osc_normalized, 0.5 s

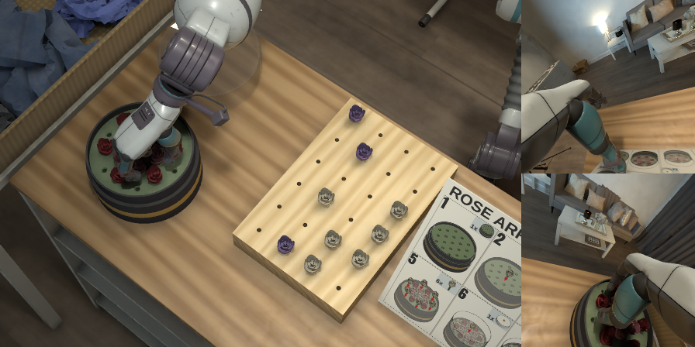R 642 -760 139, 1 0 -100, 71 -70 0, 27, tips 22 25 153, 22 91 154, 9 54 87. L 831 -54 295, 0 0 -100, -100 0 0, 119, tips 21 13 152, 30 -130 154, 6 -130 154. Camera 1224 -335 1441, -43 -16 -89, -30 95 -3

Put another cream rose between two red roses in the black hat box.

[-0.127, 0.655, 0.085, 0.002, 0.005, 0.118, 0.53, 0.000, 0.000, 0.000, 0.000, 0.000, 0.000, 0.000, 0.008, 0.017, 0.000, -0.001, 0.000, 0.000, 0.000, 0.000, -1.00, 0.000, 0.000, 0.000, 0.000, 0.000, 0.000, 0.000, 0.000, 0.000]
